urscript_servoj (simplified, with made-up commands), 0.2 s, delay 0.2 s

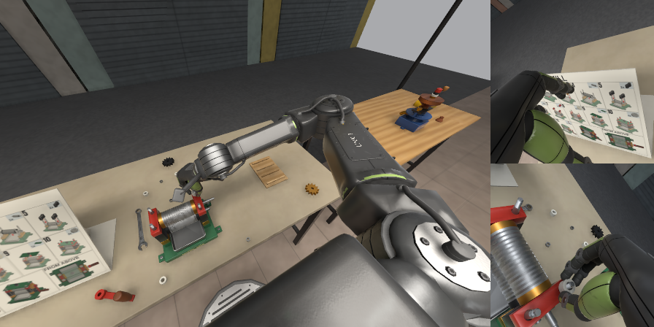R joints 89 35 -100 121 -132 62 -112, 435 -29 965, 2 2 -100, 86 50 2, 12, tips 15 33 124, 24 60 125, 6 61 125, -11 43 56, -22 42 51. L joints 113 72 -87 126 -107 104 -99, 413 337 1153, 0 0 -100, -83 -56 -1, 96, tips 15 10 123, 24 -103 125, 6 -104 125, -10 -40 66, -21 -40 59. Torso joints 453. Base. Head -28 47. Camera 93 -36 1422, 60 -32 -73, -47 -88 0
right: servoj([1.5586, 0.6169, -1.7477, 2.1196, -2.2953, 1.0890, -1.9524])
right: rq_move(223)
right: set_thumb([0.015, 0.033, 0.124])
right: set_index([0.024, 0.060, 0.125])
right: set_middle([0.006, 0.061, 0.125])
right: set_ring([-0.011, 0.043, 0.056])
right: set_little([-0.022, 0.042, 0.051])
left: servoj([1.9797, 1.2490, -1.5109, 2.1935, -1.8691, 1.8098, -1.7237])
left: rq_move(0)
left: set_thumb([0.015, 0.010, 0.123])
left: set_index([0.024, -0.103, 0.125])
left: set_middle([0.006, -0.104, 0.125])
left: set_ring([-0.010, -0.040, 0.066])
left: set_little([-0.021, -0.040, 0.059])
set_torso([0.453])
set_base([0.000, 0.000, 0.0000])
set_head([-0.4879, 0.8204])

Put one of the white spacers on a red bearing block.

right: servoj([1.5389, 0.6158, -1.7570, 2.1135, -2.3227, 1.0800, -1.9462])
right: rq_move(230)
right: set_thumb([0.015, 0.034, 0.124])
right: set_index([0.024, 0.059, 0.125])
right: set_little([-0.021, 0.042, 0.051])
left: set_index([0.023, -0.104, 0.124])
left: set_middle([0.006, -0.105, 0.125])
left: set_ring([-0.010, -0.040, 0.065])
set_base([0.000, 0.000, 0.0003])
